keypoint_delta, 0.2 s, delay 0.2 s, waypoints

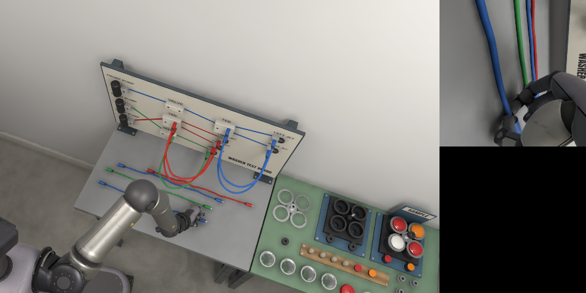R 82 1442 384, 52 84 -16, 29 0 96, 0, tips 15 31 90, 16 47 91, 5 37 55, -8 34 49. Base. Camera 1443, 10 89 44, 99 -11 0

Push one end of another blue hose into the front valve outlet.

R491445506485503481478511481t501507497i501493497m500501498r500502498 B500500500
